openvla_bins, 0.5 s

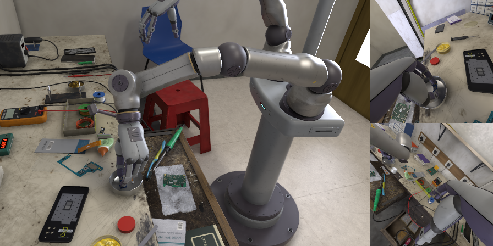R -86 -317 1037, -7 81 58, -84 26 -47, 106, tips 16 -12 136, 28 115 137, 6 116 138, -18 116 134. L -168 147 770, -28 83 48, -54 -54 64, 1, tips 16 -33 136, 24 -71 138, 6 -32 82, -11 -28 73. Camera 613, 7 -81 -58

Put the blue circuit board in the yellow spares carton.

128 128 128 128 128 128 255 128 128 128 128 128 128 128 128 128 128 128 128 128 125 126 128 128 128 0 128 128 128 128 128 128 128 128 130 128 128 129
